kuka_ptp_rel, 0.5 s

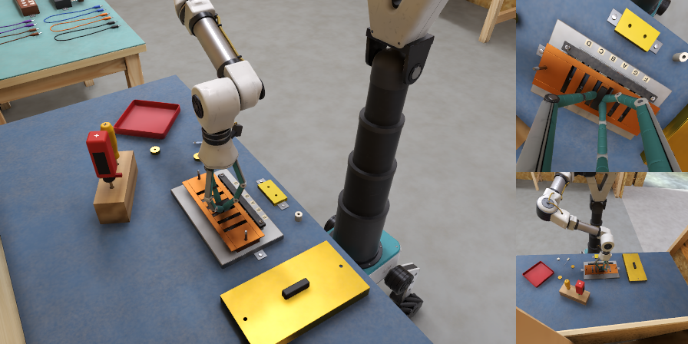R joints 76 28 -110 104 70 -68 -2, 505 -46 44, 0 0 -100, 10 100 0, 8, tips 0 -18 198, 3 4 198, -6 5 198. Torso joints 534. Base. Camera 885 592 808, -45 -59 -67, -79 61 0

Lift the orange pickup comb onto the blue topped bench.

PTP_REL {A1 2.08, A2 1.05, A3 1.30, A4 2.53, A5 1.82, A6 -2.03, A7 0.30}
GRIP(0.0)
SET_middle({middle_x -1.4, middle_y -0.6, middle_z -0.7})
